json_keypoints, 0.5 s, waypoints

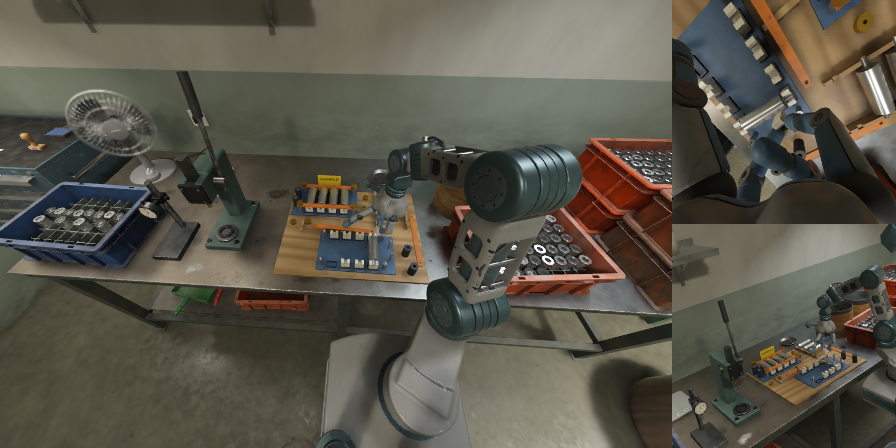R 509 51 946, -1 8 -100, 19 -98 -8, 84, tips 0 -126 135, 14 0 157, 0 -24 99, -14 0 157. Base. Head 4 50. Camera 16 169 1543, 64 5 -77, 8 -100 0
{"arm": {"points": [510.6, 41.0, 1065.3, 499.5, 101.9, 950.1, 518.8, 0.2, 941.3], "thumb": [0.0, -126.4, 135.4], "index": [14.0, 0.0, 157.2], "middle": [0.0, -23.6, 98.5], "ring": [-13.9, 0.0, 157.0]}, "base": [0.0, 0.0, 0.000], "head": [0.078, 0.880]}

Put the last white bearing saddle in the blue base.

{"arm": {"points": [440.2, 155.2, 1065.2, 436.8, 217.4, 950.4, 443.1, 114.6, 941.1], "thumb": [0.0, -126.5, 135.2], "index": [1.2, 0.0, 150.8], "middle": [0.0, -23.5, 99.2], "ring": [-0.8, 0.0, 150.4]}, "base": [0.1, 0.0, 0.001]}
